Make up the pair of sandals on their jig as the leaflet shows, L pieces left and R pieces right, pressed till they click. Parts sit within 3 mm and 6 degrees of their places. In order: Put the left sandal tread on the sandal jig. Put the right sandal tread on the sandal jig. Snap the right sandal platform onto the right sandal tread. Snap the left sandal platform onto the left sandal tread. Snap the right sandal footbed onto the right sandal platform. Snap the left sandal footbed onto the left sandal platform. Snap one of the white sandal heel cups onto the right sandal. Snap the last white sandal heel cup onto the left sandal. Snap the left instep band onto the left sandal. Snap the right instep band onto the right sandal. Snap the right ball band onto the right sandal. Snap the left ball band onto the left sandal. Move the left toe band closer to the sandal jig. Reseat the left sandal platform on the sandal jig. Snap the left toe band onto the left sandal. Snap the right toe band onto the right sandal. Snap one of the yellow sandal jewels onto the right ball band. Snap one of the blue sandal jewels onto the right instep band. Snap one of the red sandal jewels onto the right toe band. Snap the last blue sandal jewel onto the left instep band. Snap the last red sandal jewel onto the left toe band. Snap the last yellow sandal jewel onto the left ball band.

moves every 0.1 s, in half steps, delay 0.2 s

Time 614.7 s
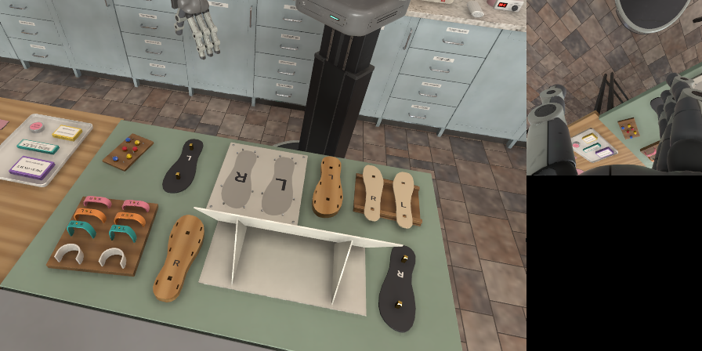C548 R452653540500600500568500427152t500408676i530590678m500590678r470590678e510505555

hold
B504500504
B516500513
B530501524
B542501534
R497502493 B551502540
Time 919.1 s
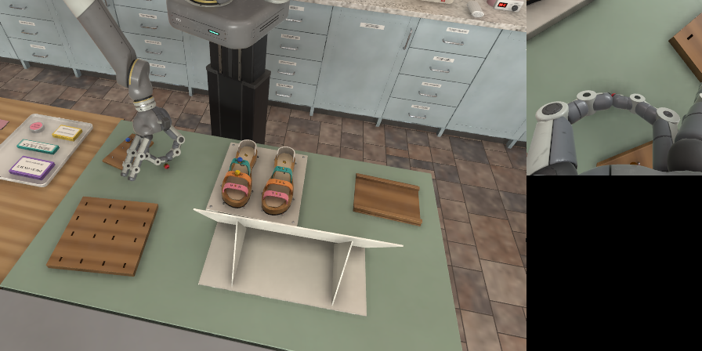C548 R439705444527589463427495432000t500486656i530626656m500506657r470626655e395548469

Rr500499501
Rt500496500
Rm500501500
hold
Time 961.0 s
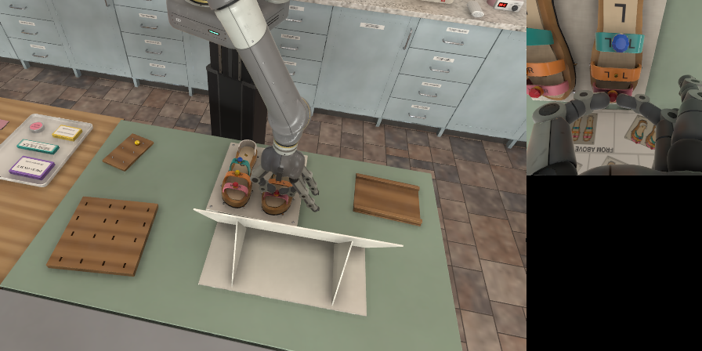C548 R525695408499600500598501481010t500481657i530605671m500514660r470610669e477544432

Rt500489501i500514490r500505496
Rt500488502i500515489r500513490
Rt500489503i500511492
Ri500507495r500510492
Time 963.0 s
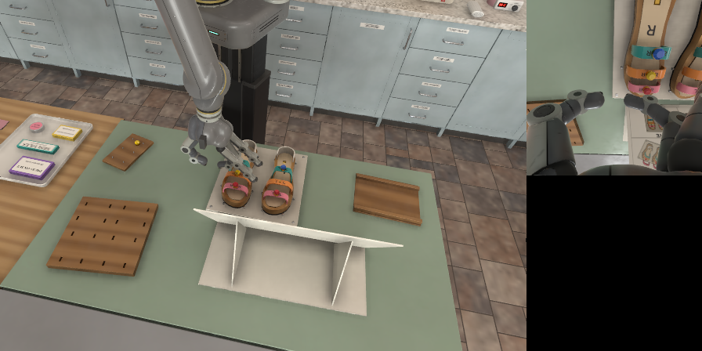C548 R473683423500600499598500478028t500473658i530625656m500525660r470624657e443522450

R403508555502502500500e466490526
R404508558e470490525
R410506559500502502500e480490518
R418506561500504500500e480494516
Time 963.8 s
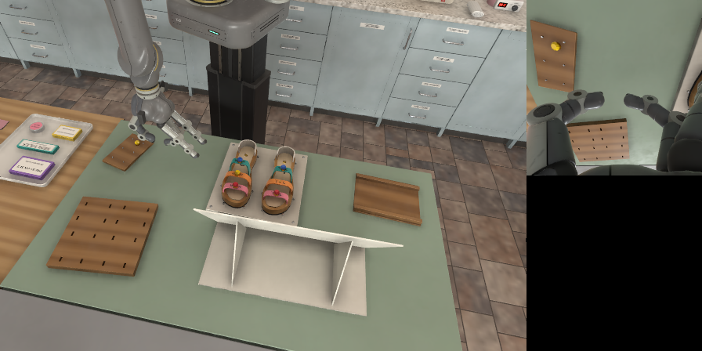C548 R433686448500600500597500476028t500473658i530625656m500525660r470624657e426520461

R428520561e417522556
R431532559500502500500e413534558
R438546553e413550556
R454548535
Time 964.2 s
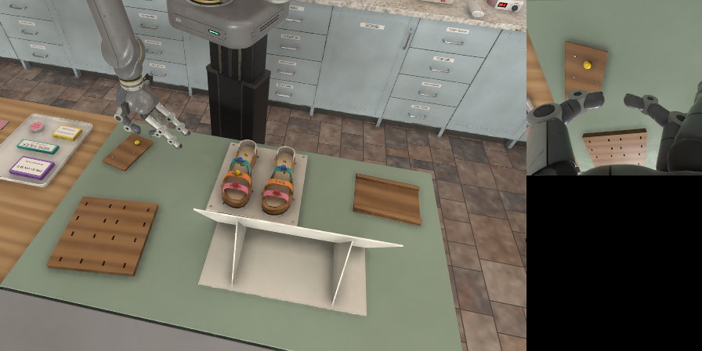C548 R418690461500600500597500475028t500473658i530625656m500525660r470624657e408525473

R478542520
R493528507
hold
hold
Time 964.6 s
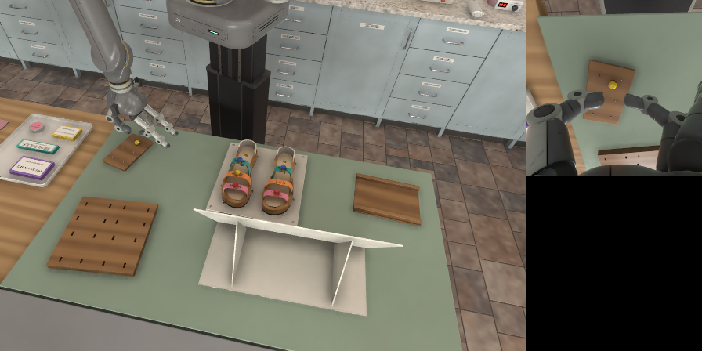C548 R410700468500600500597499474028t500473658i530625656m500525660r470624657e397533479

hold
R500502500
R500518500500502500500
R500534500502502500500
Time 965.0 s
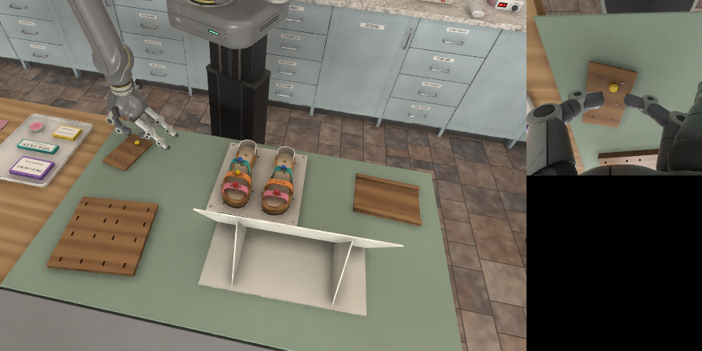C548 R410701468500600500597500474028t500473658i530625656m500525660r470624657e396535480

R500536500
R502528498
R502514500
hold
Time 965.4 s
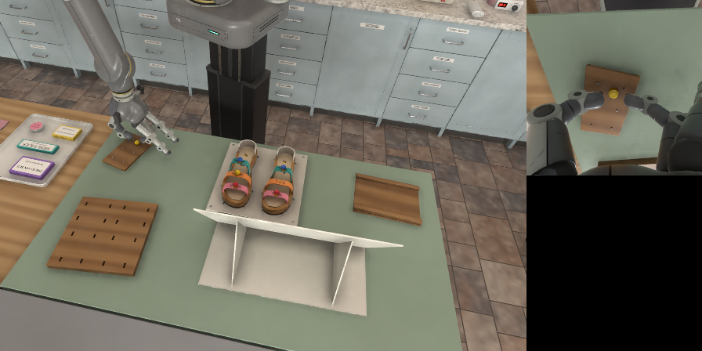C548 R410708468500600501596500473028t500473658i530625656m500525660r470624657e392543479

hold
Rt500503500m500496500
Rt500504500m500495500
R498498500
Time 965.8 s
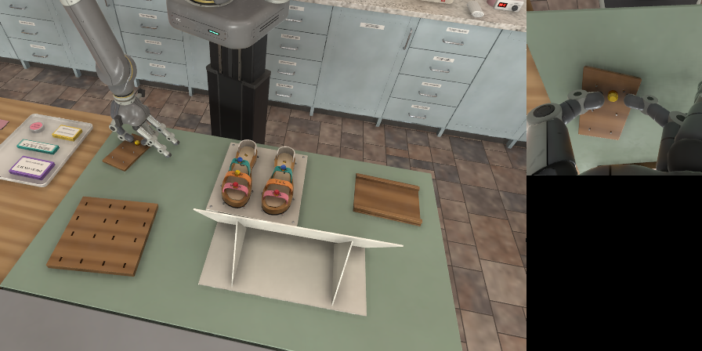C548 R410709468500600501596500473027t500474658i530625656m500524660r470624657e391543479

Rt500504500m500495500
Rm500495500
Rt500503500m500495500
Rt500504500m500495500
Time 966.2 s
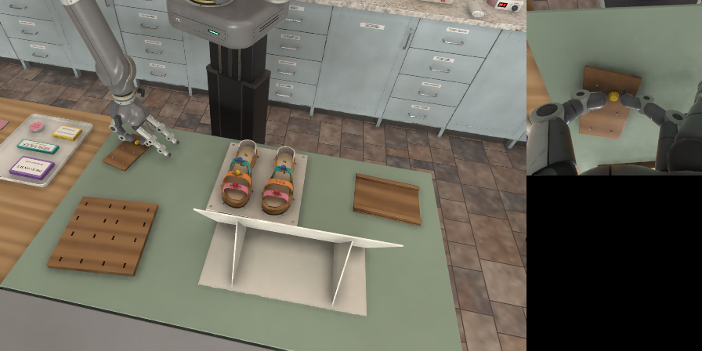C548 R410709468500600501596500473017t500478658i530625656m500518660r470624657e392543479

Rt500504500m500495500
Rt500504499m500495500
Rt500505499m500495500
Rt500501499i500499501m500498499
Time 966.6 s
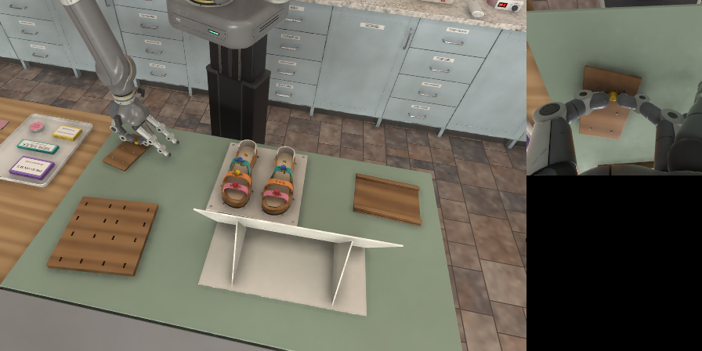C548 R410709468500600501596500473008t500481659i530625656m500513660r470624657e392543479

Rt500502498i500496504m500495497r500497503
Rt500504497i500493506m500493495r500493506
Ri500493506m500492495r500493506
Rt500506497i500492506m500491495r500492506
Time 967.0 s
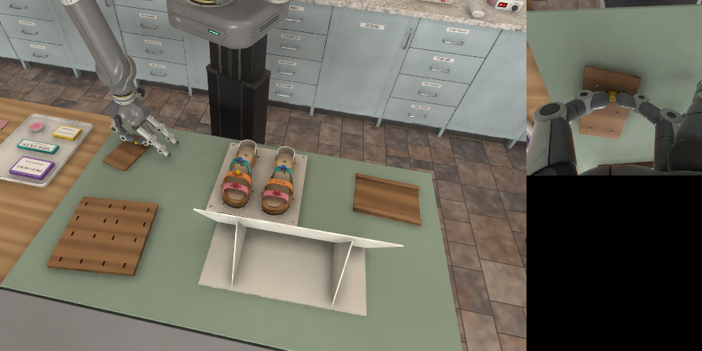C548 R410709468500600501596500473008t500481658i530622659m500512660r470622659e392543479

Ri500492506r500492506
Ri500492506r500492506
Ri500492505r500492505
Ri500492505r500492505
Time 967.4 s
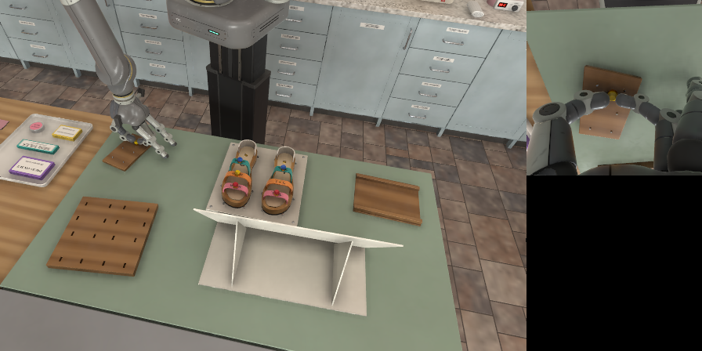C548 R410709468500600501596500473008t500481658i530612667m500512660r470612667e392543479

R500498500i500492505r500492505
R500482500i500492505r500492505
R502460498r500493504
R508436491
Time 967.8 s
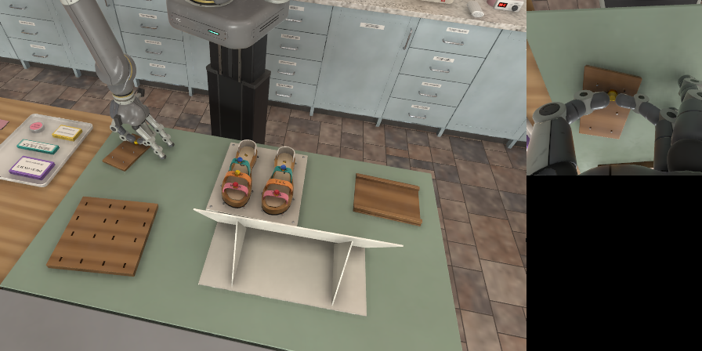C548 R410707468500600501596500473008t500481659i530603673m500512660r470603673e393541479

R513422484
R519436477
R522458474r500498501
R522468474
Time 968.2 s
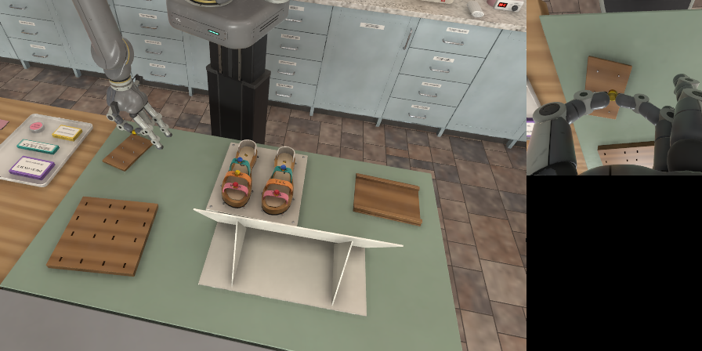C548 R413692465500600500596500473008t500481659i530600675m500512660r470599675e406525475

R524468474
R529470469500498500500
R535476460
R538482455e604488444
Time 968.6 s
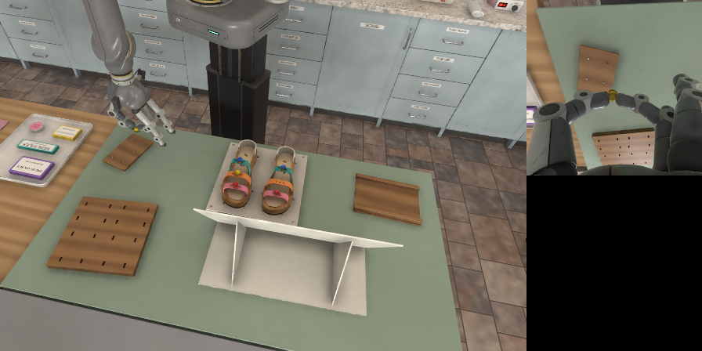C548 R418685458500600500597500474008t500481659i530599675m500512660r470597676e423517466

R539484451e592492458
R551488441502498500500e592498462
R564494427e596502463
R571498421
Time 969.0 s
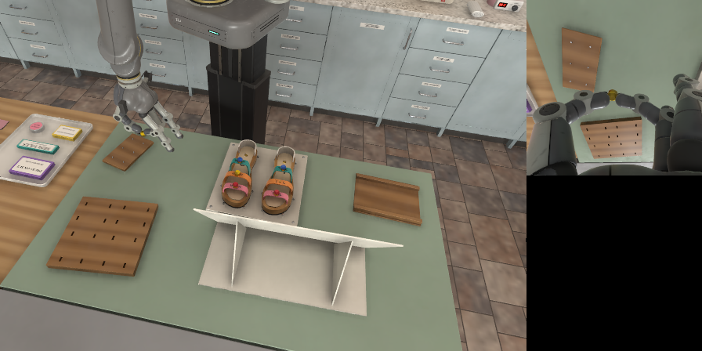C548 R428681446500600500597500475008t500481659i530599675m500512660r470597676e445515456

R577500424500498502500
R582500427
R589500433500498500500
R596500442500496500500e595514495
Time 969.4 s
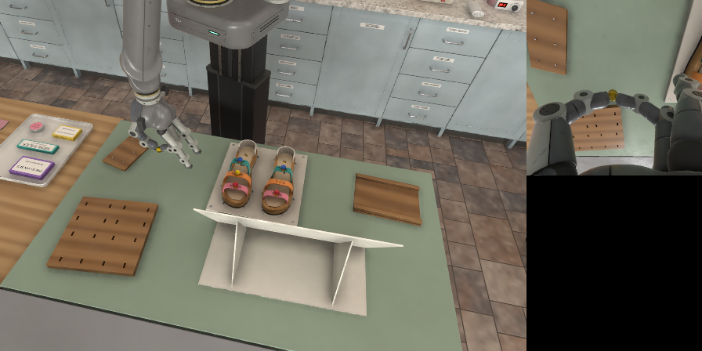C548 R445681429499600501597501476008t500481659i530599675m500512660r470597676e469518449

R600500449e589510504
R604500460e590512510
R610500472500498500500e589510516
R612498480e585508524
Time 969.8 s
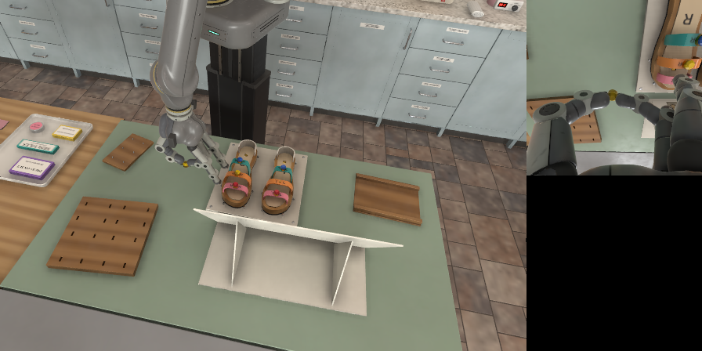C548 R467681418499600501597501477008t500481659i530599675m500512660r470597676e491521449

R612500491498496500500e580508529
R613502499e579508535
R612500503500498500500e572510537
R611502505500498500500e568512537
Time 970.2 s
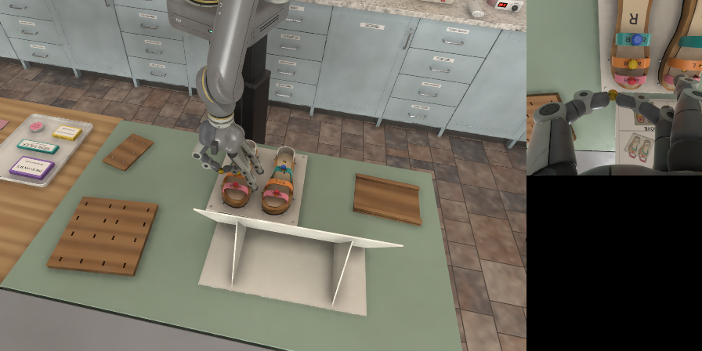C548 R492681415499600500598501479008t500481659i530599675m500512660r470597676e510523455

R613508509e568516537
R607514508500498500500e563524533
R596520508e556528528
R570526506e540528514
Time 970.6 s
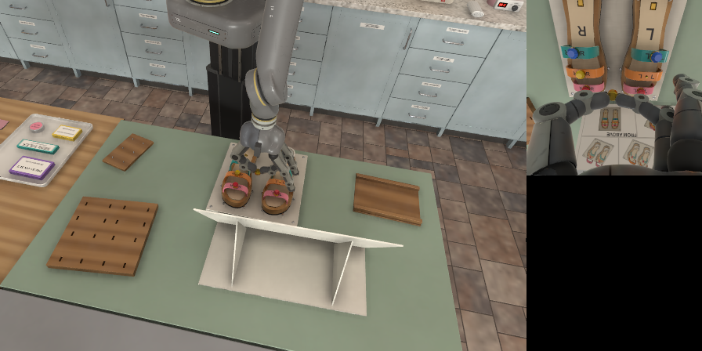C548 R517683416498600501598502481008t500481659i530599675m500512660r470597676e525527464

R540530502e521526498
R516522501
hold
hold
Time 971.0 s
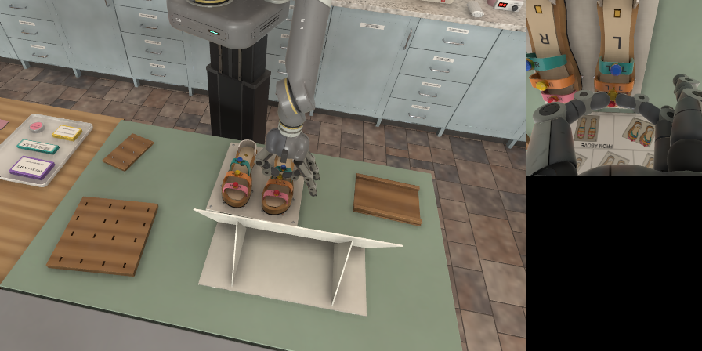C548 R528689417498600501598502481008t500481659i530599675m500512660r470597676e532533465

R500498500
hold
R500502500
R500506502
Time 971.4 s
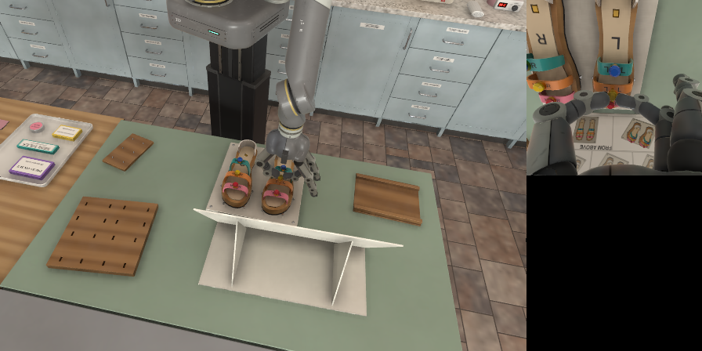C548 R528688417498600501598502481008t500481659i530599675m500512660r470597676e532533465

R498510502
R498510500
R500510500
R500514500
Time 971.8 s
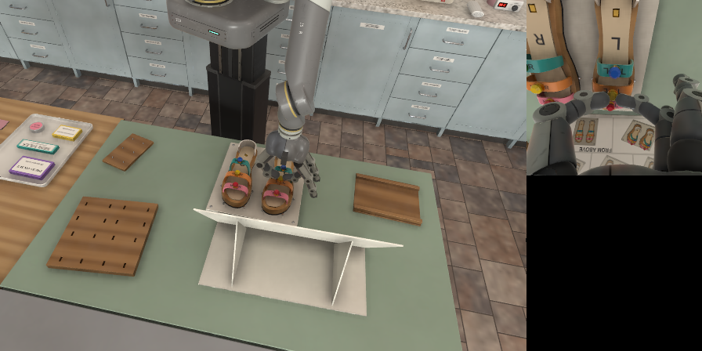C548 R528690417498600501598502481008t500481659i530599675m500512660r470597676e532534464

R500516500500498500500
R500516500
R500518500
R500518500
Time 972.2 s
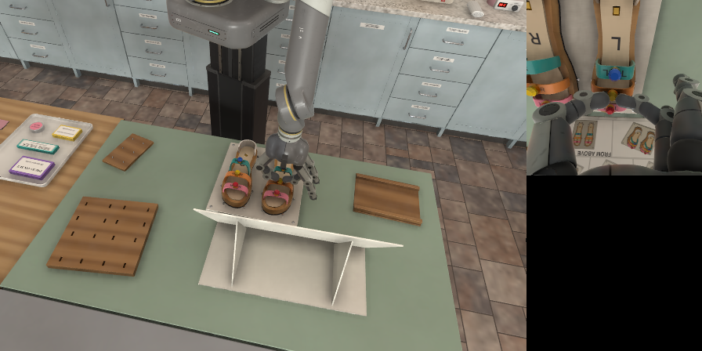C548 R528692417498600500598502482008t500481658i530599675m500512659r470597676e532536463

R500514500
R500506500
R500502500
R500502500
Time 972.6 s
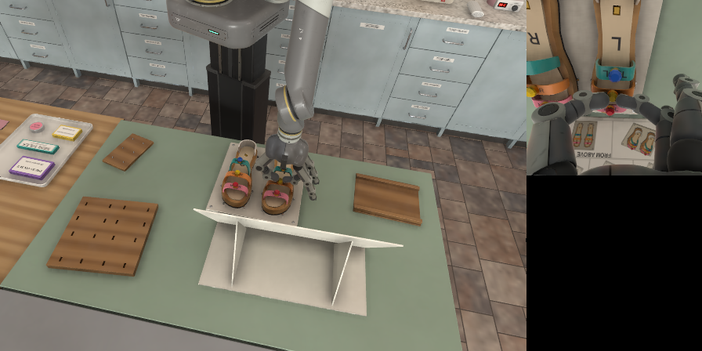C548 R528693417498600500598502482009t500481657i530599675m500513659r470597676e532536463

hold
hold
Rt500504499m500494498
R500502500t500501500m500498500
Rt500499500m500501500
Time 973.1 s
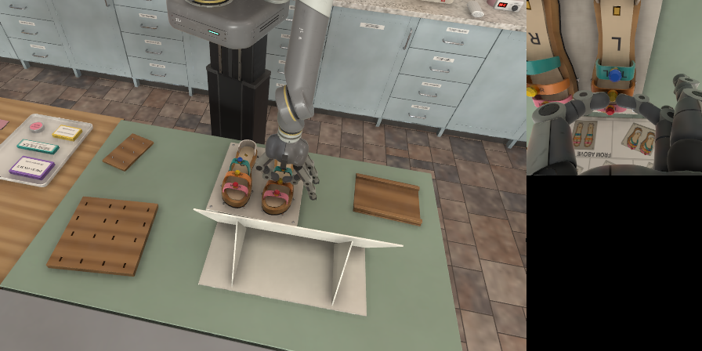C548 R528693417498600501598502482008t500481658i530599675m500513660r470597676e532536463

Rt500497500m500503500
Rt500496500m500504500
Rt500494500i500503498m500507500r500503498
Rt500496500i500514492m500506500r500515491
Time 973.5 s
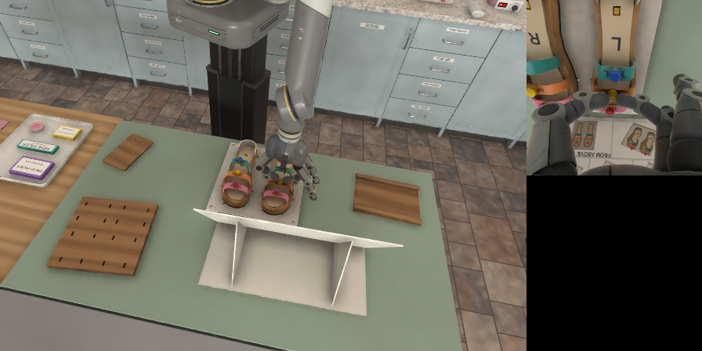C548 R528693417498600501598502482011t500480658i530599675m500514660r470597676e532536463

Rt500499500i500519487r500517490
Ri500517488r500516490
Ri500510492r500514489
Rm500501500r500511491
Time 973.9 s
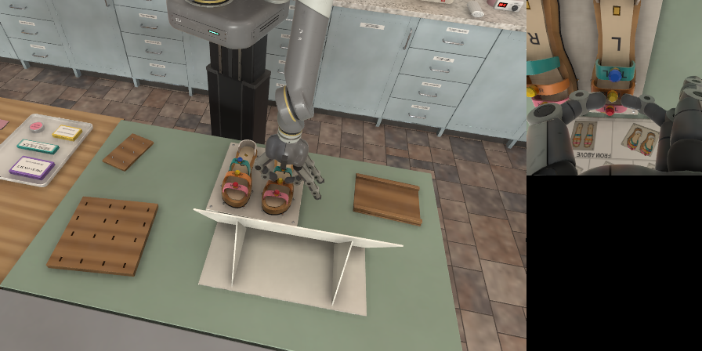C548 R528693417498600501598502482021t500476658i530613667m500520660r470611668e532536463

R500498500i500505496
Ri500504496
hold
Ri500504497r500501499
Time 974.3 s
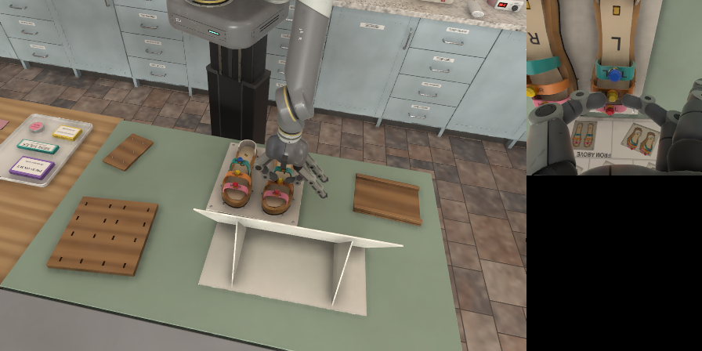C548 R528693417498600501598502482022t500476658i530621660m500521660r470624658e532536463

Ri500503497
Ri500503497
R498494500t500494500m500506500
R498478500t500486502m500514502
R499460504t500484509m500522515
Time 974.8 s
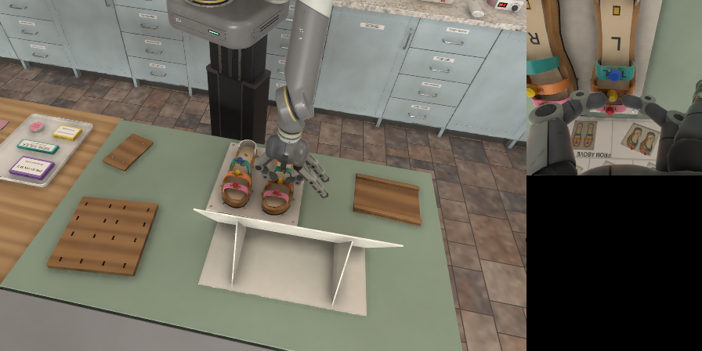C548 R528692417498600501598502482022t500476658i530624657m500521660r470624657e532536463

R494446511t500474518m500520516
R490436520t500476515m500521513
R481432533e479440543
R474434546t500492503m500508502e472436545
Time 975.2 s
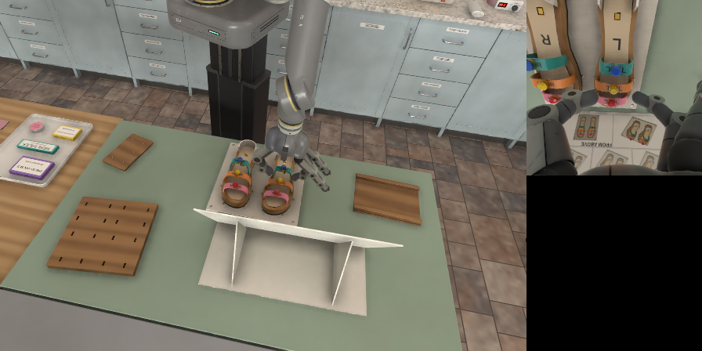C548 R527684418498600500598502482060t500460667i530624657m500542673r470625657e531530467

R466436554e471436551
R467440559e468440555
R468444557
R471452549
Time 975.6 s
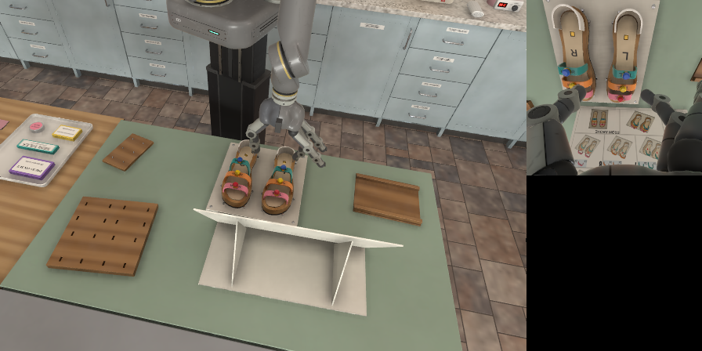C548 R522669428499600500598501482090t500441677i530624657m500555678r470625657e525515478

R478464536
R485478523
hold
R500498502
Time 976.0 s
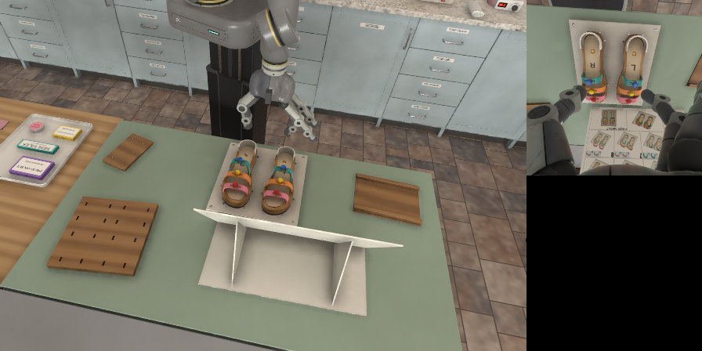C548 R516658439499600500598501482089t500443676i530624657m500555678r470625657e517503490

hold
hold
hold
hold
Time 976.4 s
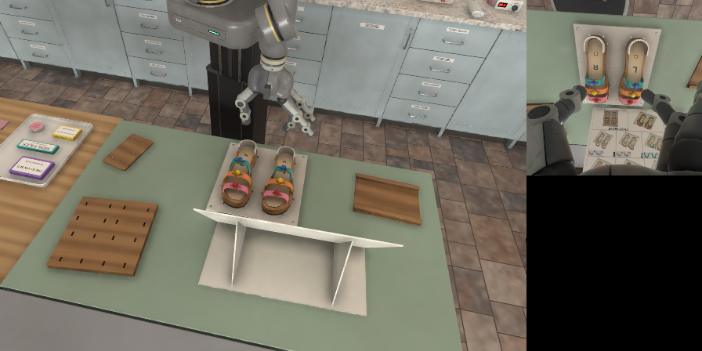C548 R515657440498600501598502482089t500443676i530624657m500555678r470625657e517503490

hold
hold
hold
hold
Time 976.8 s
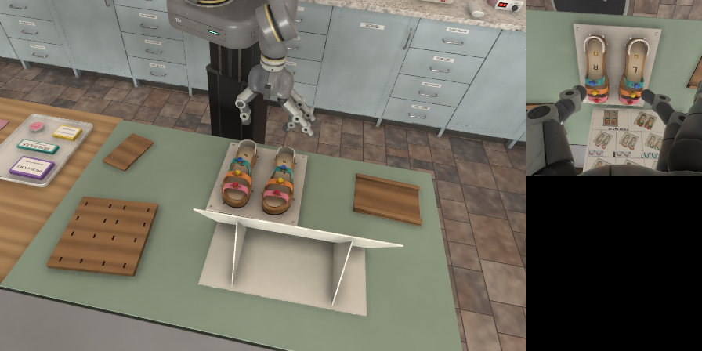C548 R515657440498600501598502482089t500443676i530624657m500555678r470625657e517503490

hold
hold
hold
hold
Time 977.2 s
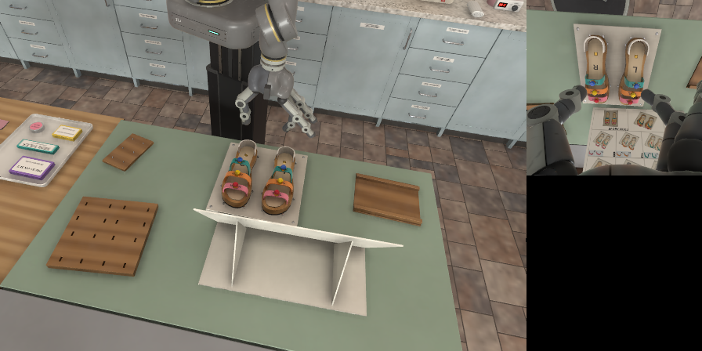C548 R515657440498600501598502482089t500443676i530624657m500555678r470625657e517503490

done
